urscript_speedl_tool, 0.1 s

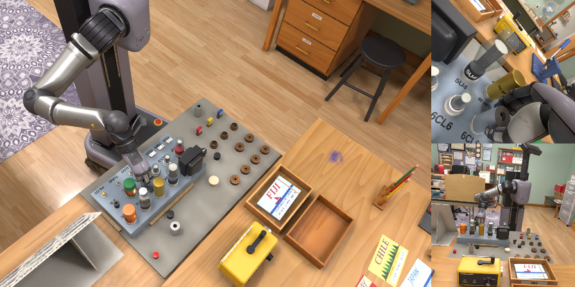R -124 975 527, 0 100 0, 63 0 -78, 22, tips 13 22 104, 20 57 105, 5 57 105, -8 34 53. Base. Camera 1089, 9 82 56, 99 -11 0

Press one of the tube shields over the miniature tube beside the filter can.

speedl(in_tool([0.000, 0.000, 0.000, 0.00, 0.00, 0.00]), a=5)
rq_move(232)
set_thumb([0.000, 0.000, 0.000])
set_index([0.000, 0.000, 0.000])
set_middle([0.000, 0.000, 0.000])
set_ring([0.000, 0.000, 0.000])
set_base([0.000, 0.000, 0.00])
